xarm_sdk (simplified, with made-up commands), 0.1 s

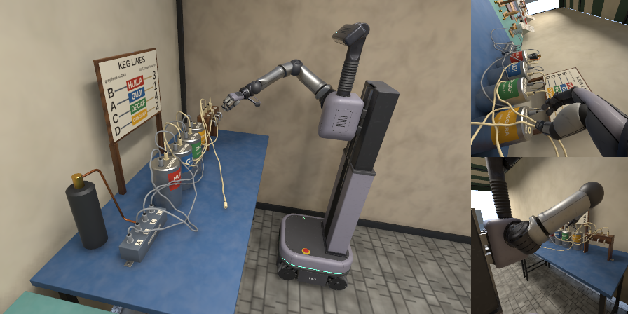R 616 19 292, 59 17 -79, 38 80 46, 18, tips 12 24 104, 20 55 106, 5 55 105, -8 34 55. Base. Camera 348 1298 726, 14 -87 -48, -98 -19 5
arm.set_servo_cartesian([616.4, 18.6, 292.1, 150.0, 24.2, 141.1])
arm.set_gripper_position(195)
arm.move_thumb(12.4, 24.1, 104.2)
arm.move_index(20.4, 55.3, 105.6)
arm.move_middle(5.5, 55.1, 105.4)
arm.move_ring(-8.2, 33.5, 55.3)
base.move(0.0, 0.0, 0.0)

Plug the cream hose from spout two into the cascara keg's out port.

arm.set_servo_cartesian([584.0, 69.1, 288.8, 156.3, 9.8, 133.4])
arm.set_gripper_position(198)
arm.move_thumb(12.2, 23.8, 104.3)
arm.move_middle(5.5, 54.7, 105.4)
arm.move_ring(-8.2, 33.5, 55.4)
base.move(0.1, -0.1, 0.0)
